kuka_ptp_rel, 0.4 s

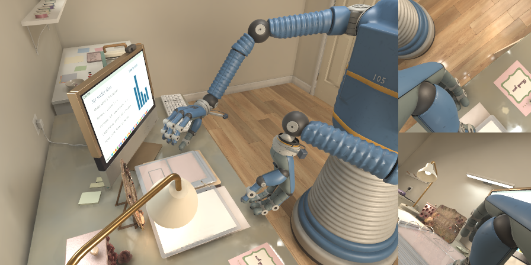R joints 89 25 23 59 -72 55 18, 941 -244 87, 63 44 -64, 52 37 77, 60, tips 27 32 198, 37 118 200, 7 118 200, -22 119 194. L joints 55 26 118 91 43 92 47, 787 176 68, 81 -3 -59, 58 -12 81, 48, tips 26 -39 198, 37 -111 200, 7 -113 200, -22 -112 194. Torso joints 273. Camera 1159 733 815, -26 -79 -56, -94 33 -3

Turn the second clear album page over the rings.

R: PTP_REL {A1 -0.12, A2 -0.07, A3 -0.02, A4 -0.28, A5 -0.07, A6 -0.02, A7 0.22}
L: PTP_REL {A1 4.84, A2 -0.14, A3 -11.52, A4 8.06, A5 -8.35, A6 1.82, A7 -11.86}
L: GRIP(47.0)
L: SET_middle({middle_x 0.0, middle_y 1.9, middle_z 0.0})
